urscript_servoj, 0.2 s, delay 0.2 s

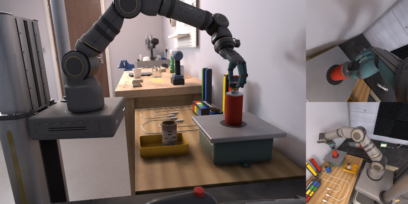R joints 6 37 16 75 -49 71 100, 580 -59 243, 0 1 -100, 25 -97 -1, 37, tips 13 17 105, 18 66 106, 3 67 106. Torso joints 560. Base. Camera 334 -767 365, -4 97 -24, 100 2 -5
servoj([0.1124, 0.6435, 0.2839, 1.3136, -0.8588, 1.2387, 1.7370])
rq_move(138)
set_thumb([0.013, 0.017, 0.105])
set_index([0.018, 0.066, 0.106])
set_middle([0.003, 0.067, 0.106])
set_torso([0.560])
set_base([0.000, 0.000, 0.0000])

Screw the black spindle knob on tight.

servoj([0.5715, 0.4349, 0.5797, 1.6954, -0.7037, 0.5319, 0.6904])
rq_move(109)
set_thumb([0.012, 0.010, 0.105])
set_index([0.018, 0.069, 0.106])
set_middle([0.003, 0.068, 0.106])
